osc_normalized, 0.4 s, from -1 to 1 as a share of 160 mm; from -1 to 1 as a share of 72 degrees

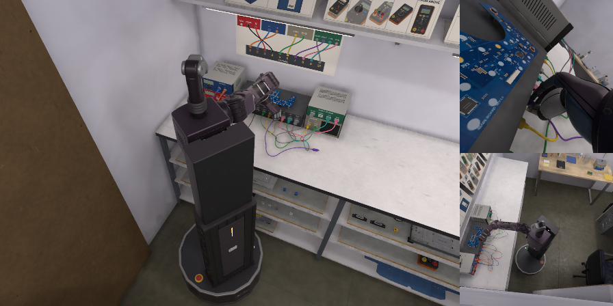R 301 -565 849, -7 -3 -100, -85 -53 8, 7, tips 13 30 104, 18 50 105, 3 50 106, -10 43 102, -23 45 92. Base. Camera -767 311 2125, 58 -31 -76, -50 -87 -3

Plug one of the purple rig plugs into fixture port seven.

[0.028, -0.041, 0.002, 0.000, 0.000, 0.000, 1.00, 0.000, 0.000, 0.000, 0.000, 0.000, 0.000, 0.000, 0.000, 0.000, 0.000, 0.000, 0.000, 0.000, 0.000, 0.000, 0.000, 0.000, 0.000]
